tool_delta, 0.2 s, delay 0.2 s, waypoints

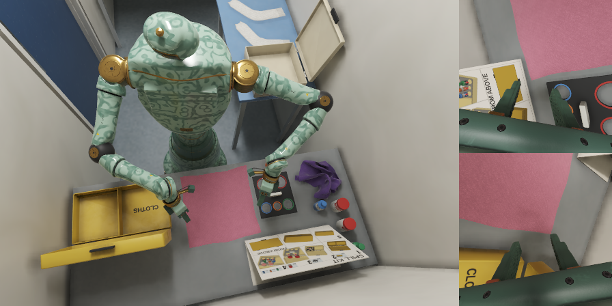R -116 1164 170, 28 90 -34, 59 -44 -67, 50. L 216 1142 240, -17 83 -53, 30 56 77, 50. Base. Camera 1304, 6 93 37, 100 -7 0

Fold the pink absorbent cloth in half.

R521465533545489554500 L522544545443487448499 B500500500
